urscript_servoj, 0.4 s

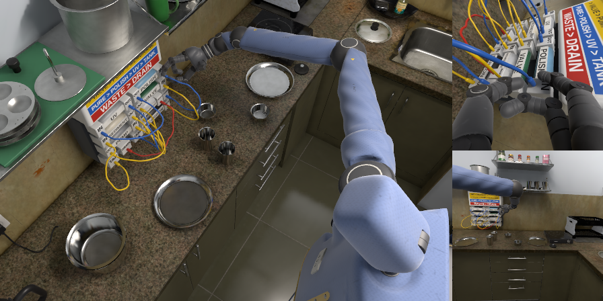R joints 62 81 -74 75 -18 43 80, 863 -723 329, 71 61 -36, 42 6 91, 0, tips 0 -18 169, 15 28 176, -15 -25 119. Torso joints 861. Base. Camera 285 302 1502, 17 -53 -83, -95 -31 0
servoj([1.0759, 1.4092, -1.2891, 1.3063, -0.3191, 0.7431, 1.3938])
rq_move(255)
set_thumb([0.000, -0.018, 0.169])
set_index([0.015, 0.028, 0.176])
set_middle([-0.015, -0.025, 0.119])
set_torso([0.861])
set_base([0.000, 0.000, 0.0000])

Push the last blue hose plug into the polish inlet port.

servoj([0.9215, 1.4847, -1.2805, 1.4625, 0.0437, 0.5457, 1.5507])
set_index([0.015, 0.025, 0.178])
set_middle([-0.015, -0.026, 0.119])
set_torso([0.863])
set_base([0.000, 0.000, -0.0005])
